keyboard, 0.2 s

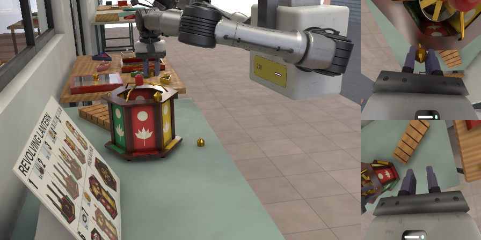R -145 227 1564, -52 85 3, 5 0 100, 27. L -107 310 1329, 1 100 0, -100 1 10, 25. Base. Camera 548, -1 35 94, 100 3 0

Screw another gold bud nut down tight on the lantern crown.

L> d1 f1 s1 x4
